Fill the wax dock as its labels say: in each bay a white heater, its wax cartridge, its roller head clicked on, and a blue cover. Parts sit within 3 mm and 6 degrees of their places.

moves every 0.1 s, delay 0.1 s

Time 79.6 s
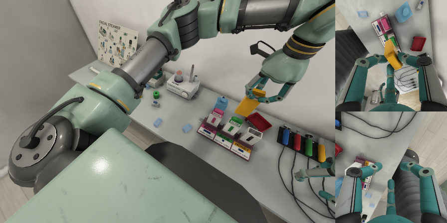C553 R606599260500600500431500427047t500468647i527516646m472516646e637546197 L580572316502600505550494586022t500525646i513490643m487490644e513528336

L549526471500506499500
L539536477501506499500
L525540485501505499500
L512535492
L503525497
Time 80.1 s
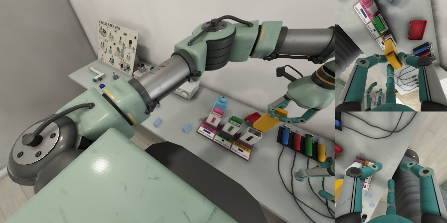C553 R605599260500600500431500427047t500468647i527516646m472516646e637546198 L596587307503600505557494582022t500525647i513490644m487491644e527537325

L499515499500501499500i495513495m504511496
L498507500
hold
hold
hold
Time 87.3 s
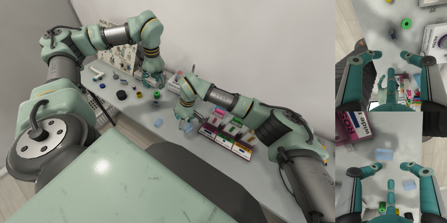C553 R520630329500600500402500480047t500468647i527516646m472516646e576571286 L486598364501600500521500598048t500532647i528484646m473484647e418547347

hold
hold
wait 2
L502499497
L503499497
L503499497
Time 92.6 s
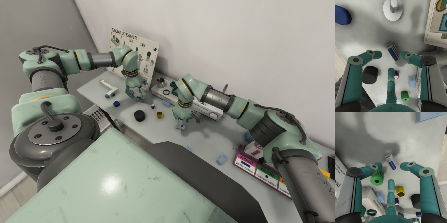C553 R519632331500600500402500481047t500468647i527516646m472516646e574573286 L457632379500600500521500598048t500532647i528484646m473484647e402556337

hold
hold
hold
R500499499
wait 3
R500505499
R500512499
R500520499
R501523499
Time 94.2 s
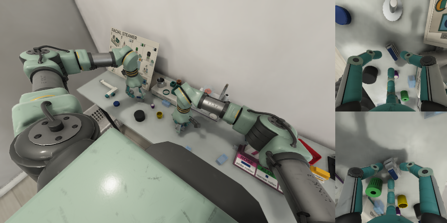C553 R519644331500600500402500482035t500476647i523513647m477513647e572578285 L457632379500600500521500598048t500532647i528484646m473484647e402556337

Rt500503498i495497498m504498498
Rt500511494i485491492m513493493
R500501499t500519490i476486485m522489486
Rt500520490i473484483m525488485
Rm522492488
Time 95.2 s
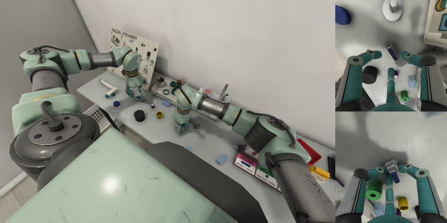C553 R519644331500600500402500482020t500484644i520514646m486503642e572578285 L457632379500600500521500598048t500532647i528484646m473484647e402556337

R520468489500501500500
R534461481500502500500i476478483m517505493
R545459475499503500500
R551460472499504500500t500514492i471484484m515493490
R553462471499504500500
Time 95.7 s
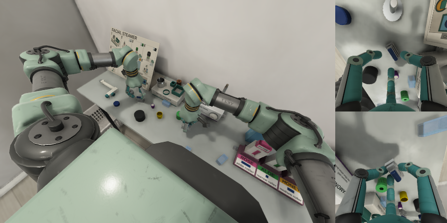C553 R530630325500600500401500484020t500485644i524512646m489505642e589569281 L457632379500600500521500598048t500532647i528484646m473484647e402556337

R554464470499504500500
R554465469499504500500i474481484m514499492
R555466469499504500500t500511494i477478484m513504495
R556467469499504500500i479476484m513506496
R557469469499504500500
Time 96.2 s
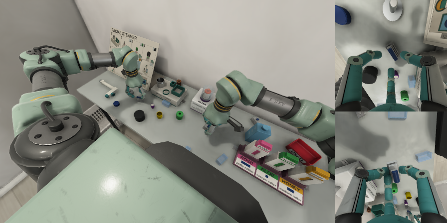C553 R552616313499600500400499490016t500487642i518517646m490497639e610559267 L457632379501600500521500598048t500532647i528484646m473484647e402556337

R558472469499504500500i479476484m513507496
R558475468499504500500
R559478467499504500500i479475483m514508496
R560480467499504500500
R560483467499504500500
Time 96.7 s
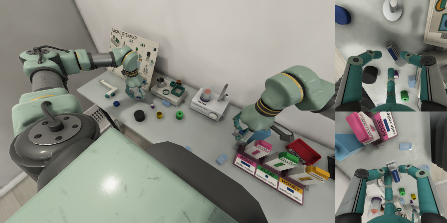C553 R577605300499600499400499496016t500487642i521514646m491498639e627551246 L457632379500600500521500598048t500532647i528484646m473484647e402556337

R561487467499504500500i476476483m513509496
R561490466499504500500
R562494466499504500500
R562496466499504500500i470485483m511499494
R562499466499504500500
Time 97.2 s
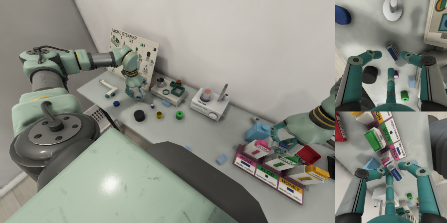C553 R603600286498600498400498502016t500487642i526510647m493501639e636547222 L457632379501600500521500598048t500532647i528484646m473484647e402556337

R562501466500504500500
R560503467500503500500
R555506469500503500500i476479484m512502494
R544509475499503500500
R530512483i478477485
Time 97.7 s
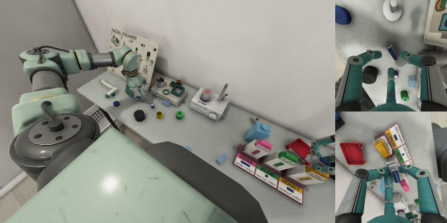C553 R628602273497600497400497507015t500488642i520516646m491497639e638546203 L457632379500600500521500598048t500532647i528484646m473484647e402556337

R516513491
R507510496i478477485m513504495
R502506498
Rt500511494i478477484
hold
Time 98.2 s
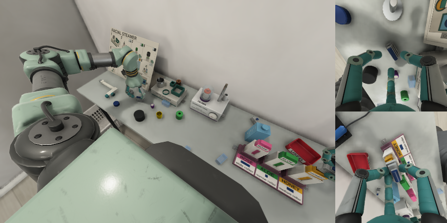C553 R634607269497600496400498509015t500487642i522514647m491497639e638548200 L457632379500600500521500598048t500532647i528484646m473484647e402556337

hold
hold
R500499500499499500500i476477483m512505495
R499499501498497500500
R499500502495494500500
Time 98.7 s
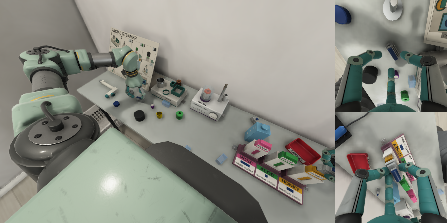C553 R634607269497600495400498508015t500488642i524512647m492498639e638548201 L457632379500600500521500598048t500532647i528484646m473484647e402556337

R499501502493492500500
R499501502492490499500
R500500502492491499500
R499500501493493499500
R500500501495495500500i469485483m510500495
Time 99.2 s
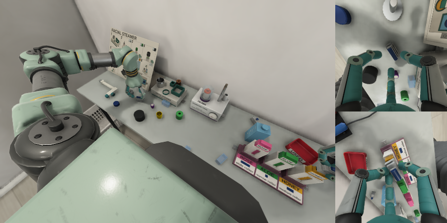C553 R634607270499599485400499497016t500488642i525511647m493498639e638546209 L457632379500600500521500598048t500532647i528484646m473484647e402556337

R500500500
R500502499
R499504498i475480484m512502494
R499507498i478477484
R500507499
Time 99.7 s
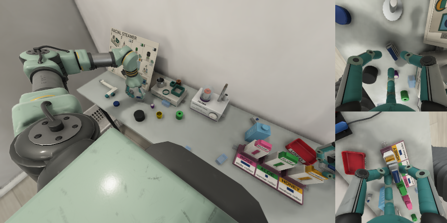C553 R633609271499598482400498493015t500488642i519517646m491496639e638546210 L457632379500600500521500598048t500532647i528484646m473484647e402556337

R500507499i479476484
Ri479476484m512504495
hold
R501506498i479475484m512506496
hold
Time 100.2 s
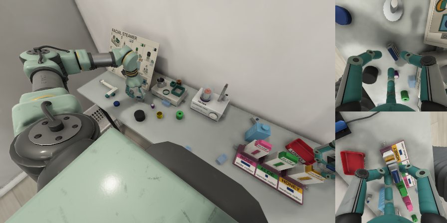C553 R634609271500598482400498493015t500488642i520515646m492496638e638546211 L457632379501600500521500598048t500532647i528484646m473484647e402556338

hold
Rt499510495i478474484
hold
R500500498t500506497i485488493m506501498 L500501498
R500496498t500501500i498499500m501500500 L500508498
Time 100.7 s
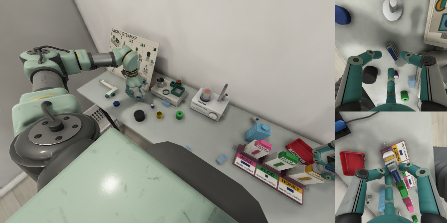C553 R634610271499598482400498493015t500487642i523513647m492497638e638547211 L457632379500600500521500598048t500532647i528484646m473484647e402556337

R500493498t500499500i501501500m499501500 L500515498500500501500
R500491498t500498500i502501500m498501500 L500521499
R500488498503500500500t500497499i502501499m497502500 L500523499
R500486498509500499500t500492501i504502499m491507503 L500522499500500500500
R499487497513500499500t500492504i499499499m495510508 L500518498t500492500i494503500m506504500
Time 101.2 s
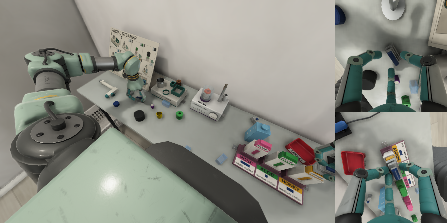C553 R633608270500599484400498493021t500484642i526515647m490499639e638545208 L457640379499600500521500598048t500532647i528484646m473484647e403559338

R499491497515500500500t500492504i500499500m496509508 L500512498t500488500i490506500m510506500
R500495497512500500500t500495503i500499500m498506505 L500506499t500488500i490506500m510506500
Rt500497501i501501500m503500501 L500502499t500494500i496503500m505502500
R500500499t500508498i490495497m508496496 Lt500500499i495503499m499500499
R499501500t500503500i498499500m502499500 Lt500494498i495504498m505504498
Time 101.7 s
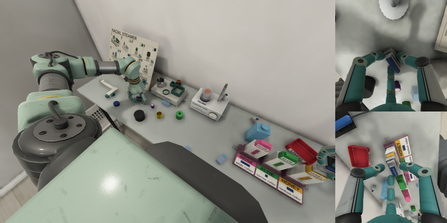C553 R634605271500600500400500493032t500475647i527515646m485508646e638547200 L457644379500600500521500598032t500524648i521487647m480487647e404560339

R499503500t500505500i492495500 Lt500485494i485510493m516511492
R499507499t500503501i492496501m498501502 Lt500477490i477514487m525516486
R500510499t500504500i491495501 Lt500476488i475517484m526517484
R500512498t500503500i499500500m501501500 Lt500475487i481516486m519517486
R500514499t500507496i491494494m512496494 Lt500476488i490516491m510517491
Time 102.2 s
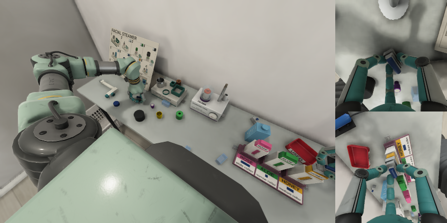C553 R634607271500600500400500493020t500482646i518510647m485505646e638548200 L457644379500600500521500598017t500522647i507488642m494488642e405561339

R501516499t500514492i481489488m522491487 Lt500477489i490514491m511515491
R501516499t500518489i474486484m525489483
Rt500516491m523491486 Lt500478489i491513492m509514491
Rt500515492i473487486m520493488 Lt500479490i492513493m508514492
Rm518495489
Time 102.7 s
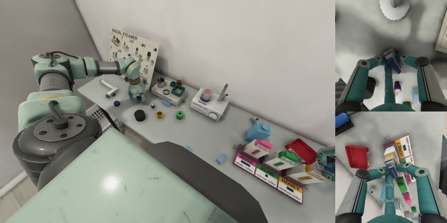C553 R634609271500600500400500493012t500487644i520510644m493498641e639549201 L457644380500600500521500598017t500523647i507488642m494488642e406561340

Li493513493m508514493
hold
Rt500514492m517494489
R502507498t500508495i479490491m510498494 L501493499
R502500498t500495500i493498498m494507502 L502486499t500480491i493513494m507514493
R502497499t500485503i504504502m482514505 L510473494500501500500i494513494
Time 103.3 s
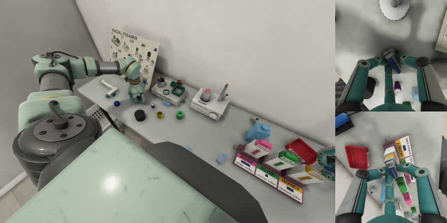C553 R634609271500600499400500493013t500486644i520510645m492498641e639549201 L457643379500600500521500598017t500523647i507488642m494488642e405560339

R501493498t500483503i506506502m480515505 L520464487501502500500
R500489498t500486503i509505503m480516505 L534462477501504500500m506514494
R500484497t500495501i505503501m490510502 L543466470502504500500
R509479494501497500500i502501500m498504500 L551474466501505499500e522497516
R520476490501493500500m503500500 L554479465501504499500t500481491i495513495m505514494
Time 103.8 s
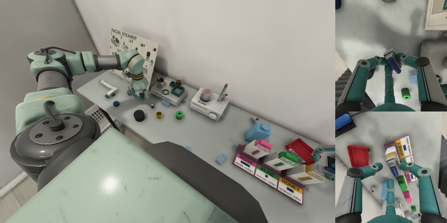C553 R634605271500600500400500493047t500469647i527516647m471516647e638547200 L468631372500600501525499597017t500523647i507489642m494488643e407558341

R531479487500490500500i499499500 L556483464501504499500
R534486486500490500500t500499500i501500500m500501500 L557485463501504500500
R529493488500492500500m499501500 L557485463502505500500
R521496491i501501500 L557485464502505499500
R511497495 L556486463501505499500
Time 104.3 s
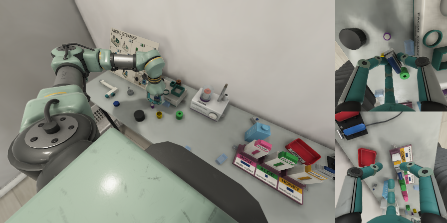C553 R645599266500600500402500481047t500469647i527515647m473516647e637543195 L492624357500600504532496595017t500523647i508489643m494489643e423559350

R504498497 L556486464501504499500
L556486464501504499500
L556486464501505499500
L556486463501505499500
L556486463501505499500
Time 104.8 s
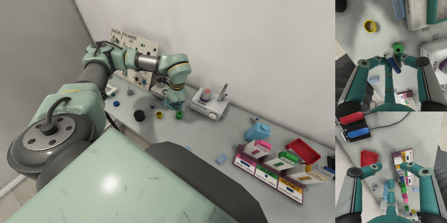C553 R647599265500600500402500480047t500469647i527516647m473516647e637543195 L516618342502600505538494592017t500523647i508489643m494489643e450560356

L555487463501504499500
L555486464501504499500
L555486464502505499500
L555486464502505499500
L555486464502505499500
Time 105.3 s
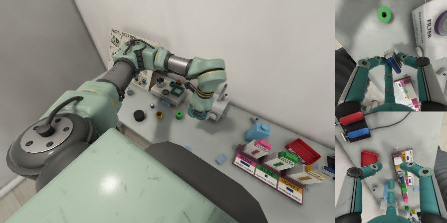C553 R647599265500600500402500480047t500469647i527516647m473516647e637543195 L540613326503600507544492589017t500523647i508489643m494489643e479557355

L555486464501504499500
L555486464501504498500
L555486464501505498500
L555486464501505498500
L555486464501505499500t500480491i495513494m505515494
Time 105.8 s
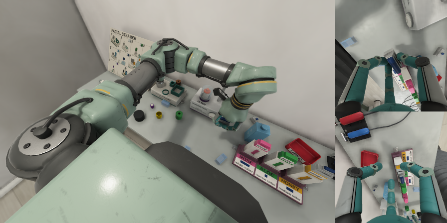C553 R647599265500600501402500480047t500469647i527516647m472516647e637543195 L566607310505599509550489586017t500523647i508489643m494489643e505553344

L555487464501504499500
L555489464502504498500
L551492466502504498500
L545496469501504498500
L533501478501503499500
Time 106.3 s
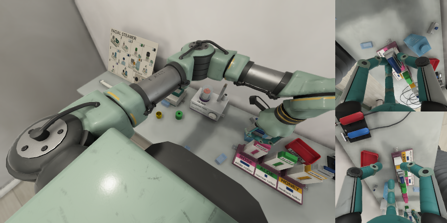C553 R647599265500600501402500480047t500469647i527516647m472516647e636543195 L587604296507599511555487583017t500523647i508489642m493489643e526548327

L521507486
L509509493500501499500
L502508497
hold
hold
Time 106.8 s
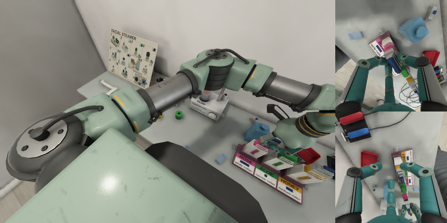C553 R647599265500600501402500480047t500469647i527516647m472516647e637543195 L595607291508599511557487581017t500523647i508489642m493489643e530550322

hold
Li496513495m504515494
hold
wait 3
L497499500
R497498501 L496499501
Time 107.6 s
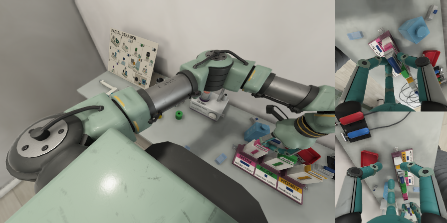C553 R647599265500600501402500480047t500469647i527516647m472516647e637543195 L595607291508599511557487581017t500523647i508489642m493489643e530550322

R496498501
hold
hold
hold
hold
L499499501499501501500
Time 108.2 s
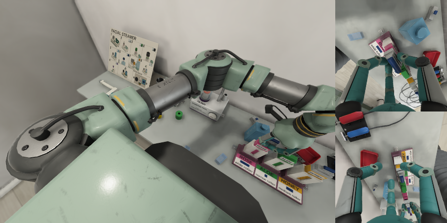C553 R646599266500600501402500480047t500469647i527516647m472516647e637543195 L594607292508599511557487581017t500523647i508489642m493489643e530550323

L499499501498501502500
L500499502497501502500
L499500501497501502500
hold
L498501500i497513495m503515494
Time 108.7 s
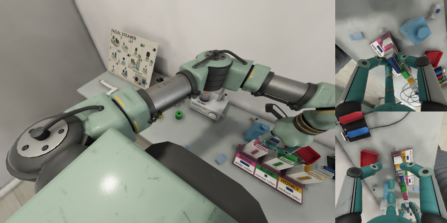C553 R646599266500600501402500480047t500469647i527516647m472516647e637543195 L594607292505600507558491581017t500523647i508489642m493489643e530551323

L498503500
L498506500
L499507500
L499507500i492511494m508512493
hold
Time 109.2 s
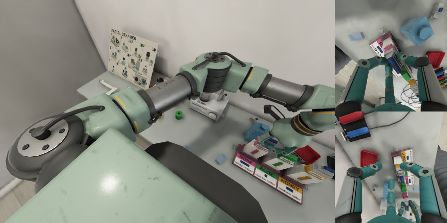C553 R646599266500600501402500480047t500469647i527516647m472516647e637543195 L595610292505600507558491581017t500523647i508489642m493489642e530552323

Lt500479490i491512493m509512493
L498502500
L498502500499500500500
Lt500479490i491513492m509513492
hold
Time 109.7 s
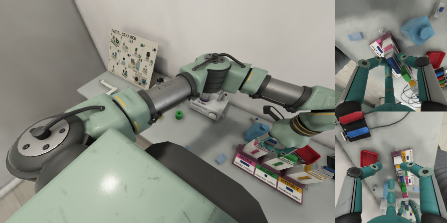C553 R646599266500600501402500480047t500469647i527516647m472516647e637543196 L595610292506600507558492581017t500523647i507489642m494489642e530553323

L498501500500500500500t500489495i495507496m505507496
L498499499t500499500i500500501m500500501
L498496499t500501500i501499500m499499500
L498493499t500502500i503499500m497499500
L498490500499500501500t500503500i503499500m497499500
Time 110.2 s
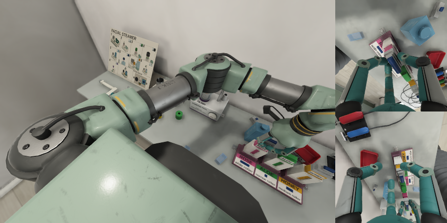C553 R646599266500600501402500480047t500469647i527516647m472516647e637543195 L594609292505600507558492581021t500526648i508487643m492487643e530552323

L499487500497500502500t500507499i510496501m489496501
L499487500495500504500t500497499i506504504m494504504
L499491500495500504500t500497499i505504504m495504504
L498496500496500504500t500499500i498506503m502506503
Lt500491497i493506496m507506496
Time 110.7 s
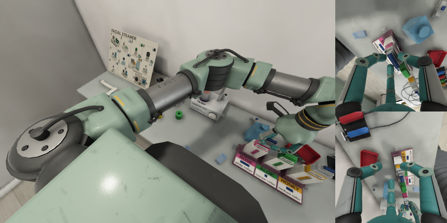C553 R646599266500600501402500480047t500469647i527516647m472516647e637543195 L595606292501600501559499581026t500526647i516490647m484490647e530550322

Lt500496500i497502500m502502500
L498500499t500490500m501501500e502506497
L498503500t500498499i496503498m504503498
L498507499
L498510500t500496498i493505497m507506497
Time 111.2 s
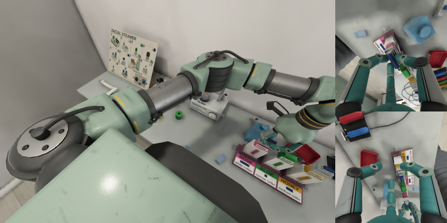C553 R646599266500600501402500480047t500469647i527516647m472516647e637543195 L595606292500600501559500581016t500522646i511493645m489492645e531551322

L499512500
L499514500t500493498i493505498m506505498
L499517500499500500500t500492497i492505497m507506497
L498516500i493506496m508507496
Lt500491497i491507495m510507495
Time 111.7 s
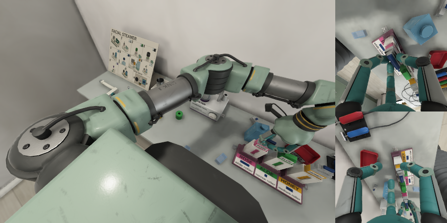C553 R647599266500600501402500480047t500469647i527516647m472516647e637543196 L595609293501600500559499581014t500522646i509493644m491493645e531553322

hold
Lt500489496i490508495m511508495
Lt500488496i489508494m512508494
Lt500487495i488509493m512509493
R499499501 L498513501m512509493
R499499508 L498506501t500492497i495505497m505505497
R498499517 L498500501t500501499i508498501m492498501
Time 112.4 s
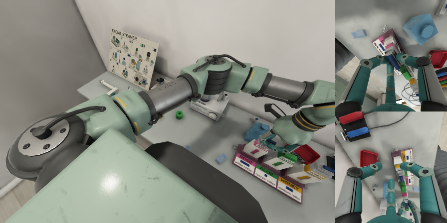C553 R647599267500600501402500480047t500469647i527516647m473516647e638544197 L596609293501600500559499581012t500522646i507493644m492493644e531553322

R497499534 L498496501t500508501i517492503m483493503
R494498550500500499500 L498493500t500509501i519492503m482492503
R491499562500500498500 L497486500i518492503m482492503
R489500567500500497500 L495480500i510496501
R487502569501500497500 L486472507500496500500t500500501i502499500m498499500
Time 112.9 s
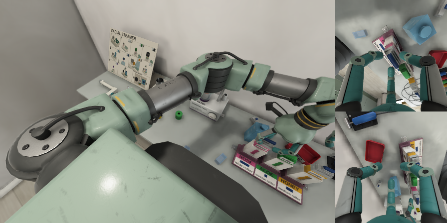C553 R644599286501600500402501480047t500469647i527516647m472516647e636543216 L594605292500600500559500581047t500531646i528484647m472484647e530550322

R485504569501500497500 L475467515500492500500t500499500
R482508568501500497500 L462471526500488500500i498501500m503501500
R479513567501500497500 L452478534500486500500t500505500i503498500m498498500
R474519563501500497500 L445488539500485500500t500513500i510494500m490494500
R470524559501500497500 L443493541500484500500e450507541
